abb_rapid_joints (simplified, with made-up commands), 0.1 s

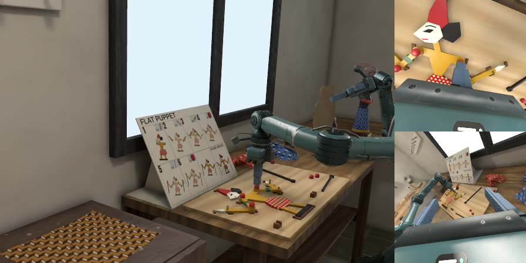R joints 30 63 25 140 -80 73 40, 347 -213 319, 68 67 -28, 56 -73 -40, 110. L joints 92 40 -88 80 -90 93 34, 545 235 56, 1 0 -100, -11 -99 0, 0. Torso joints 243. Base. Camera 194 1544 514, 39 -89 -22, -91 -41 4
T_ROB_R: MoveAbsJ [29.8,63.4,24.9,140.5,-79.7,72.5,40.3], v10, fine, tool0;
T_ROB_R: g_MoveTo 110.0;
T_ROB_L: MoveAbsJ [91.6,39.7,-87.9,79.6,-89.8,93.0,33.5], v10, fine, tool0;
T_ROB_L: g_MoveTo 0.0;
Set_torso [243.2];
Set_base [0.0,0.0,0.0];

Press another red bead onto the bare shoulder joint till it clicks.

T_ROB_R: MoveAbsJ [30.0,63.6,24.4,140.3,-79.8,72.3,40.3], v20, fine, tool0;
T_ROB_L: MoveAbsJ [90.6,39.6,-88.2,79.4,-90.3,92.1,33.4], v40, fine, tool0;
Set_base [-0.1,0.1,0.0];
